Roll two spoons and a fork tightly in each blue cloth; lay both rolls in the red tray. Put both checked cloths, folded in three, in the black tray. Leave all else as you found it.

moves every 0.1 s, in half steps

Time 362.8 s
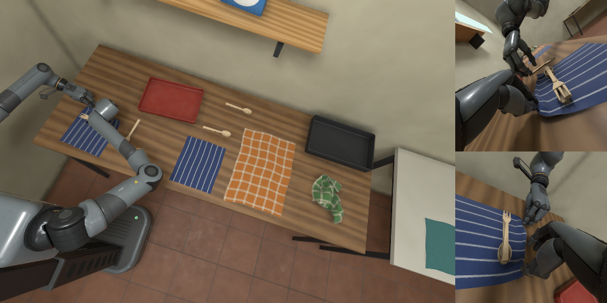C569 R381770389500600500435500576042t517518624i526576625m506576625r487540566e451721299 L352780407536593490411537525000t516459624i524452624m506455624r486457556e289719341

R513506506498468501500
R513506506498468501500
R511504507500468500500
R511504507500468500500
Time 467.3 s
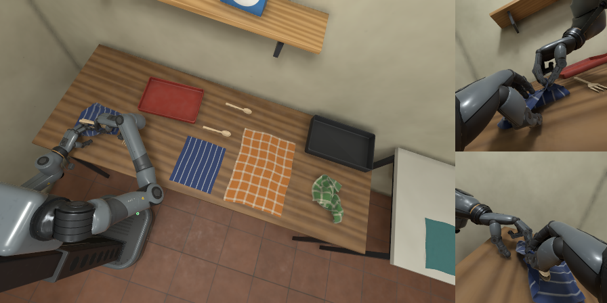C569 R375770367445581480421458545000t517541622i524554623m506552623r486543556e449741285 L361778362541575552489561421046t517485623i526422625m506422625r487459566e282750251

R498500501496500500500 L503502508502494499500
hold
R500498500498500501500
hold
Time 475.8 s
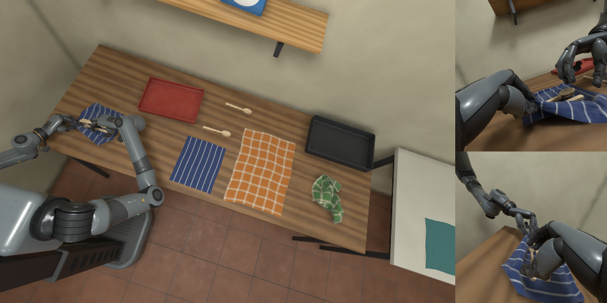C569 R375771365446583484421457543045t516516624i526578625m506578625r487540567e449742282 L344774375552579534477551417000t517463625i524450625m506451625r487459559e246733284

R503502493508500497500 L499500498489504497500
R502502492508500497500 L501498497489504497500
R500502493508500497500 L501498497491502496500r500499499
R501500494508500497500 L500498500491502496500
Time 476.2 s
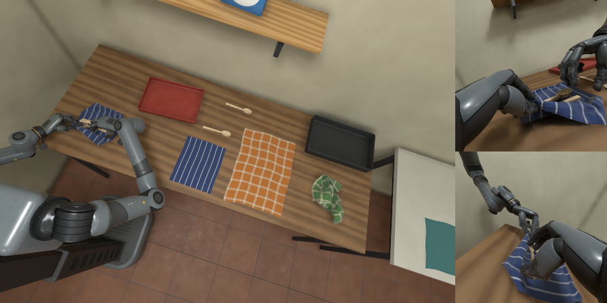C569 R376771364448584488420456541046t517516624i526578625m506578625r487540567e450742279 L344774375554580528476546414000t517463625i524450625m506451625r487458557e243729288

R501500494 L499498498492502498500
R501502497504500500500 L499498498494502499500r500499500
L500500500497502499500
R499500498
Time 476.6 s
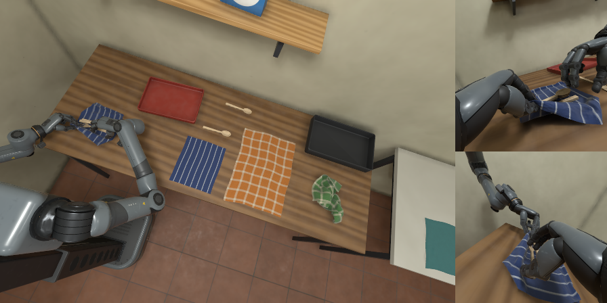C569 R376771364448585491420455539046t517516624i526578625m506578625r487540567e451743278 L344774374555580523475542413000t517463625i524450625m506451625r486457557e242726291

hold
hold
hold
hold
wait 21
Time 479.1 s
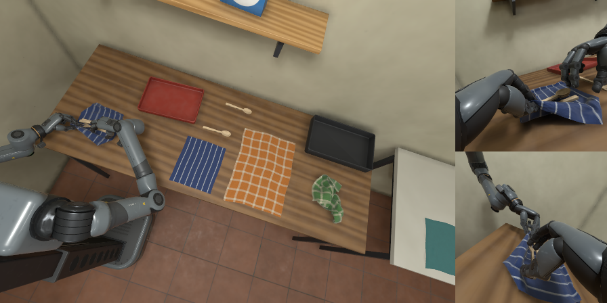C569 R376771364448585491420455539046t517516624i526578625m506578625r487540567e451743278 L344774374555580523475542413000t517463625i524450625m506451625r486457557e242726291

hold
hold
hold
hold
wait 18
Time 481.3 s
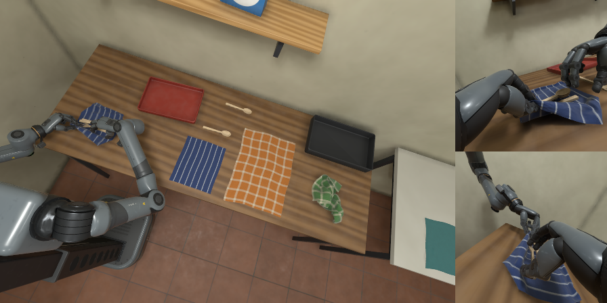C569 R376771364448585491420455539046t517516624i526578625m506578625r487540567e451743278 L344774374555580523475542413000t517463625i524450625m506451625r486457557e242726291

Re509492504
Re535468514
Re555442525
R500498500e558430532
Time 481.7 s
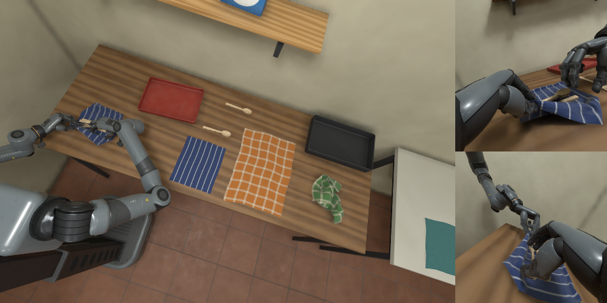C569 R376771364448585491419455539046t517516624i526578625m506578625r487540567e457736281 L344774374555580523475542413000t517463625i524450625m506451625r486457557e242726291

Re550428535
Re542426537
Re533426538
Re523430537
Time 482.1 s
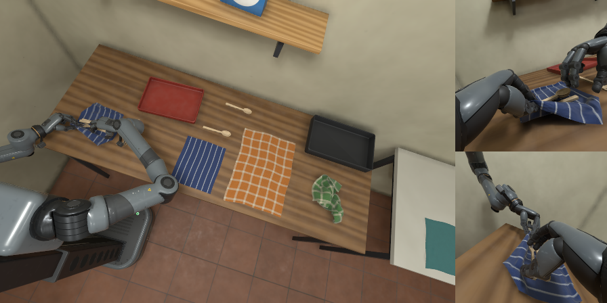C569 R376771363448585491420455539046t517516624i526578625m506578625r487540567e467720288 L344774374555580523475542413000t517463625i524450625m506451625r486457557e242726291

Re516432537
Re510436536
Re504438537
Re499442536
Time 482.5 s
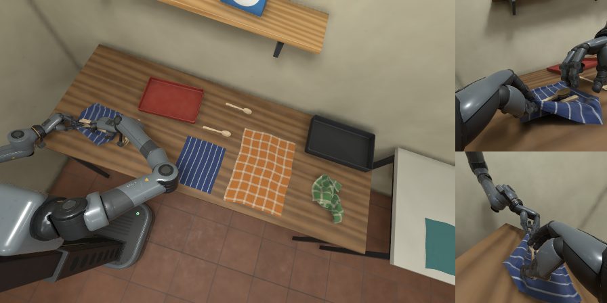C569 R376771364448585491420455539046t517516624i526578625m506578625r487540567e469706296 L344774374555580523475542413000t517463625i524450625m506451625r486457557e242726291

R501496497502504499500e503454520
R501490494503510498500 L500500500497500499500
R503482489507516496500
R503476486508524495500 L500498500497500499500
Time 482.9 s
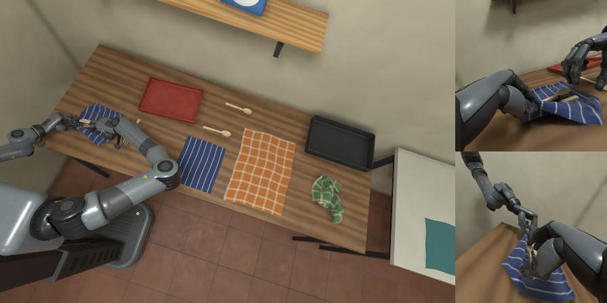C569 R376769363450586497422456544046t517516624i526578625m506578625r487540567e471698297 L344774375555580522475541412000t517463625i524450625m506451625r486457557e241725292

R501476483510528494500 L500498500496500500500
R497478483510528494500 L500498500496500500500
R492484486508530497500 L500500500496500500500
R490490487507530503500
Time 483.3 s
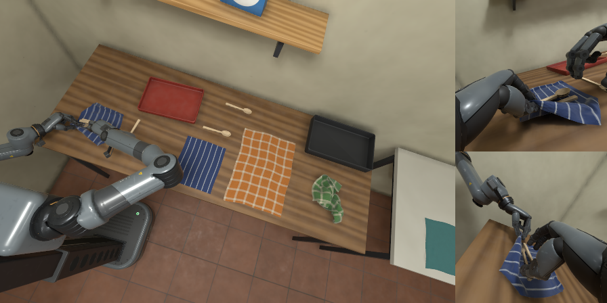C569 R376765360454588516433455559046t517516624i526578625m506578625r487540567e473683297 L344774375555581519475538411000t517463625i524450625m506452625r486457557e240723295

R485496488506530506500 L500500500496502500500
R483500487505530508500
R481502488505532508500e492514514 L500498500496500500500
R480504487506532506500e496524512 L500500500496500500500
